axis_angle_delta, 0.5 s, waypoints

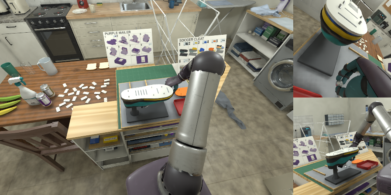R 545 -211 92, -1 1 -100, 30 95 1, 10, tips 15 33 124, 24 58 126, 6 58 125, -10 43 56, -22 41 51. Base. Camera 17 128 755, 62 -20 -76, -31 -95 0

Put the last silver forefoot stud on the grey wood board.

position: 0.0 0.0 -6.6; rotation: -0.45 -0.87 0.19 0.4; gripper: 0.0; thumb: 0.2 0.9 -0.2; index: -0.2 -0.6 -0.2; middle: 0.0 -0.5 -0.2; ring: 0.0 0.0 0.0; little: 0.0 0.0 0.0
base: 0.0 0.0 0.0
